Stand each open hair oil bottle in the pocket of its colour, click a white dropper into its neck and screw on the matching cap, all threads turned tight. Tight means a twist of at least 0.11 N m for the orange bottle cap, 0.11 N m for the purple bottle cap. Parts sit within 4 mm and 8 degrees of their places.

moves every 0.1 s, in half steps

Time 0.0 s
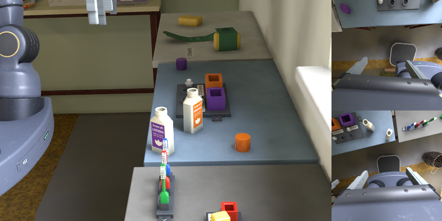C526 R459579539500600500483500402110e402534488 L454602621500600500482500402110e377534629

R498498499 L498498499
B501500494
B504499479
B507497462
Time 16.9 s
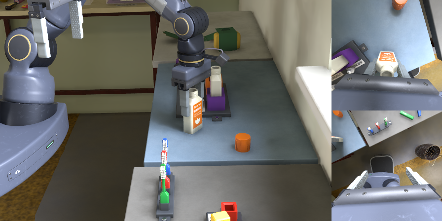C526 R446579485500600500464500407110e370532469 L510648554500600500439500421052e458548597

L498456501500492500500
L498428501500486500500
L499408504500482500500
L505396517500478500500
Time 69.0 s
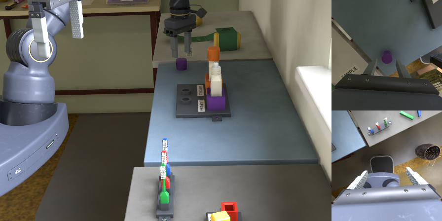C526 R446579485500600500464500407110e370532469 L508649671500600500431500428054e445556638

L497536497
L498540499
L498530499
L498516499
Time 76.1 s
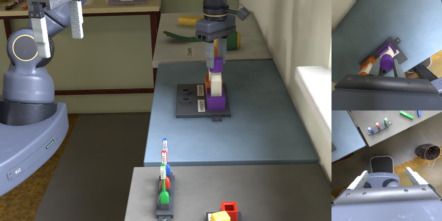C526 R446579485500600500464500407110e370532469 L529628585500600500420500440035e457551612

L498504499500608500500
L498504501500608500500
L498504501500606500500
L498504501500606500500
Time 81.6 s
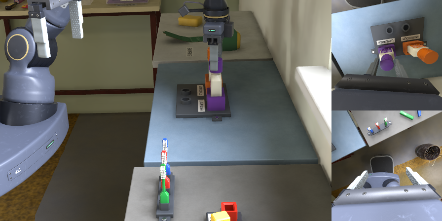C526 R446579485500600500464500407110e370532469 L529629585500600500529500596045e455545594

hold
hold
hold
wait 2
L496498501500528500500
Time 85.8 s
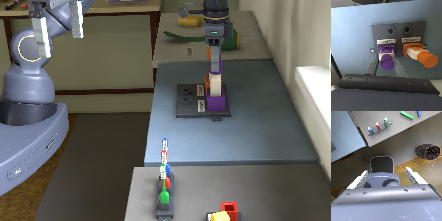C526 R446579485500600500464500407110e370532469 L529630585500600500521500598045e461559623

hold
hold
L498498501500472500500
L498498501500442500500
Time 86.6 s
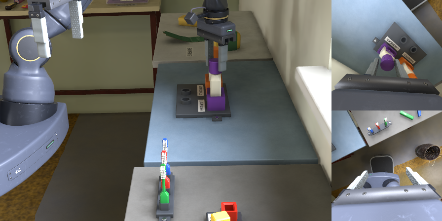C526 R446579485500600500464500407110e370532469 L529630585500600500438500578045e460556619

L498498501500390500500
L498498501500392500500
L498498501500392500500
L498498499502392499500
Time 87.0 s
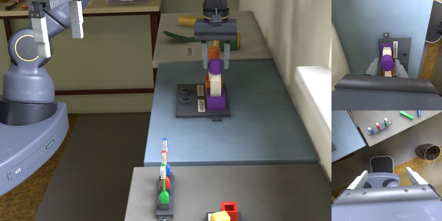C526 R446579485500600500464500407110e370532469 L529630585500600500402500518045e459554616

L498498499502394499500
L498498499500392500500
L496498501500390500500
L498498501500392500500
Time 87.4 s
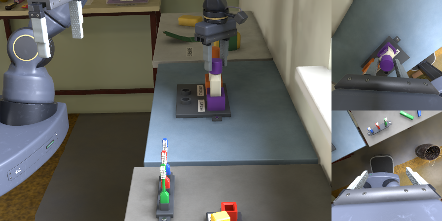C526 R446579485500600500464500407110e370532469 L529630585500600500426500433045e458551612

L498498499500394500500e499496490
L498498501500394500500
L498498501500392500500
L498498501499394498500
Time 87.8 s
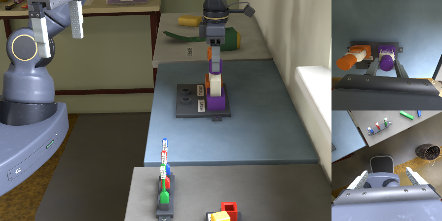C526 R446579485500600500464500407110e370532469 L529630585500600500497500400045e457550609

L498498499499390498500
L496498499500390500500
L498498501500394500500
L498498501500392500500
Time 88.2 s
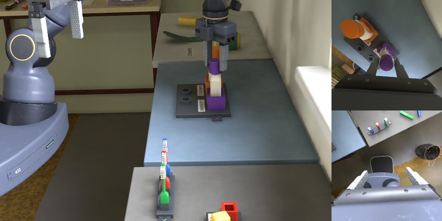C526 R446579485500600500464500407110e370532469 L529630585500600500572500430045e456548605

L498498501500394500500
L498498499500392500500
L498498499500392500500
L498498501500392500500e500498485
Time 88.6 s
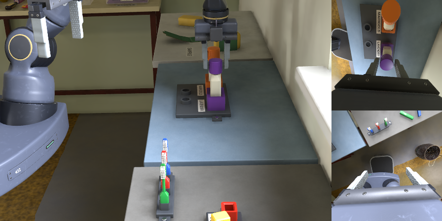C526 R446579485500600500464500407110e370532469 L529630585500600500600500505045e456546601

L498498501500392500500
L498500501500394500500
L498498499502394499500
L498498501502398499500
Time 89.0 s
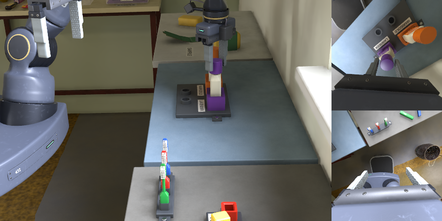C526 R446579485500600500464500407110e370532469 L529630585500600500573500569045e455546597

L498498501500410500500
L498498501500430500500
L498498501500462500500
L498498501499488498500
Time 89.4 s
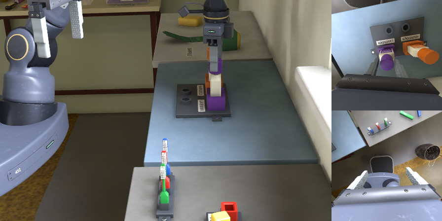C526 R446579485500600500464500407110e370532469 L529630585500600500529500596045e455545593

hold
L498498499500500500487
hold
hold
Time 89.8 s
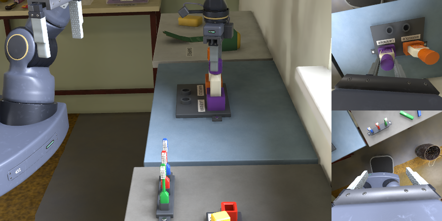C526 R446579485500600500464500407110e370532469 L529630585500600500529500596036e455545593

hold
hold
hold
L498498501500528500500
L498498501500558500500
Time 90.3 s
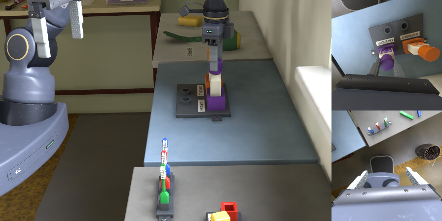C526 R446579485500600500464500407110e370532469 L529630585500600500543500590035e455545594

L498500501500582500500
L498500501500596500500e503506526
L498500501500606500500
L498500501499610498500
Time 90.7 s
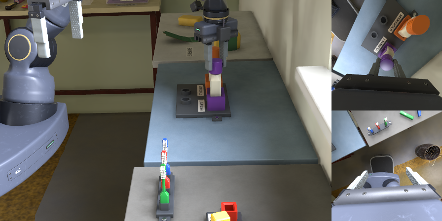C526 R446579485500600500464500407110e370532469 L529630585499600500593501538035e456546598

L498500501499610498500
L498500501499606498500
L500500500500606500500
L500498500500608500500
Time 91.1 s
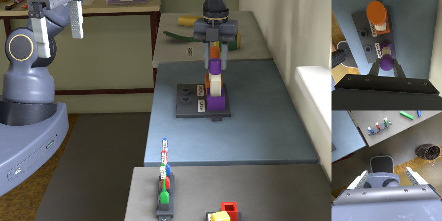C526 R446579485500600500464500407110e370532469 L529630585499600500595501469035e456547602

L500498500499608498500
L498498501499606498500
L498498501499608498500
L499498498500608500500
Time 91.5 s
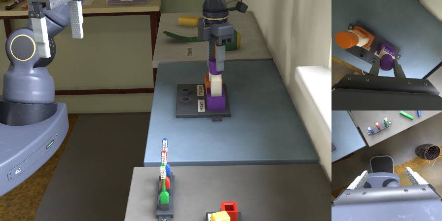C526 R446579485500600500464500407110e370532469 L529630586500600500534500406035e457548606

L499500498500608500500
L498500501498610501500e505512524
L498500501498606499500
L498500499498606499500
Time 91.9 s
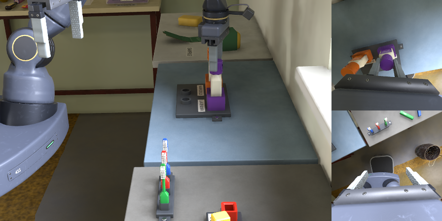C526 R446579485500600500464500407110e370532469 L529630586500600500454500411035e457550611

L498500499500608500500
L499500498500608500500
L498500499498606501500
L498500499498606501500
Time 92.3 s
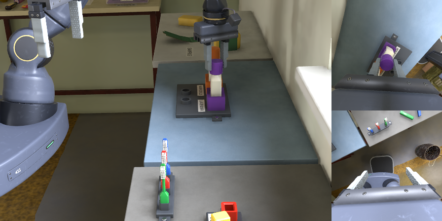C526 R446579485500600500464500407110e370532469 L529630586500600500404500472035e458552614

L498500499500608500500e508514521
L498500499500610500500
L498500499498610501500
L498500499500610500500
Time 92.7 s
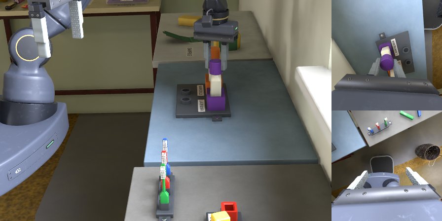C526 R446579485500600500464500407110e370532469 L529630586500600500410500543035e459555618

L498500499500606500500
L498500499500606500500
L498500499500608500500
L498500501500606500500
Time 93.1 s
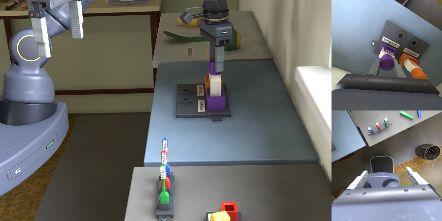C526 R446579485500600500464500407110e370532469 L529631585500600500469500595035e460557621

L498500501500590500500e507520517
L498500501500570500500
L498498501500480500500
hold
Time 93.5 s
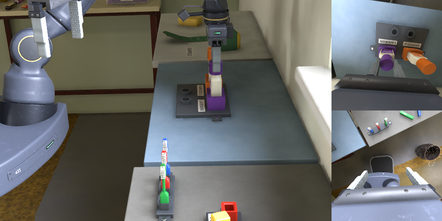C526 R446579485500600500464500407110e370532469 L529631585500600500496500600035e461559622

hold
hold
hold
L498498499499514498500
L498498499499530498500
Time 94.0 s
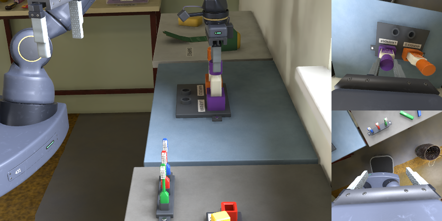C526 R446579485500600500464500407110e370532469 L529631585500600500502500600035e461559622

L498498499500532500500
L499498498500528500500
L498498499500524500500
L498498499499518498500
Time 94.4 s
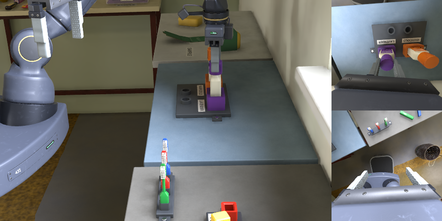C526 R446579485500600500464500407110e370532469 L529631585500600500521500598035e461560623

hold
L498498499500506500500
hold
hold
L498498499500504500519
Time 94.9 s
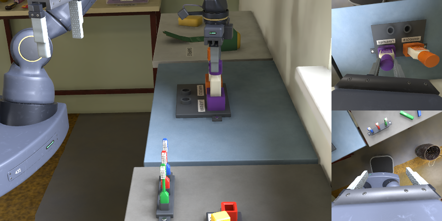C526 R446579485500600500464500407110e370532469 L529631585500600500523500597035e461560623

hold
hold
hold
hold
hold
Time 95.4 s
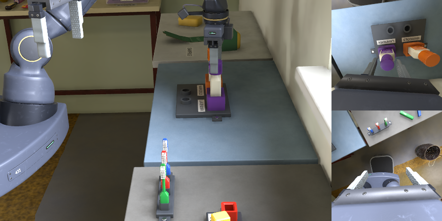C526 R446579485500600500464500407110e370532469 L529631585500600500525500597054e461560623

L498490501
L498476501
L498456501
L498440499
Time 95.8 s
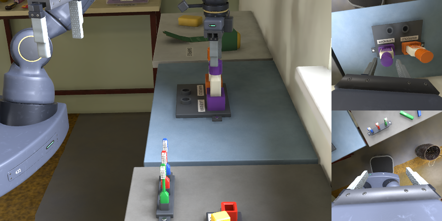C526 R446579485500600500464500407110e370532469 L529626585500600500525500597054e460559623

L498430499
L498430499
L496436501
L496452499
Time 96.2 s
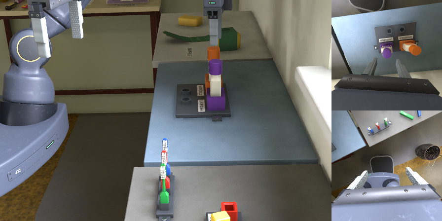C526 R446579485500600500464500407110e370532469 L529611585500600500525500597054e458555620

L498470501
L498486501
hold
hold
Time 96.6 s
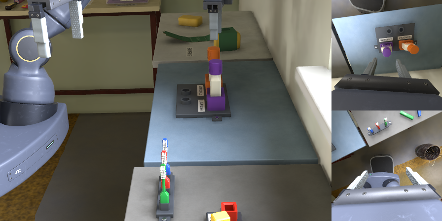C526 R446579485500600500464500407110e370532469 L529607585500600500525500597054e458555619

hold
hold
hold
L498498499
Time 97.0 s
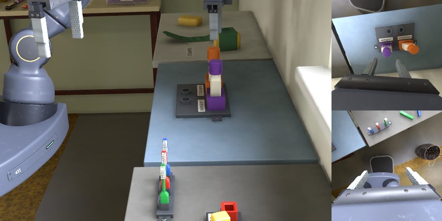C526 R446579485500600500464500407110e370532469 L529607585500600500525500597054e458555619

hold
hold
hold
hold
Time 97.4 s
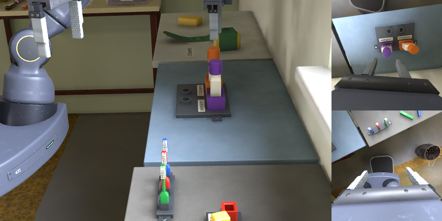C526 R446579485500600500464500407110e370532469 L529607585500600500525500597054e458555619

done
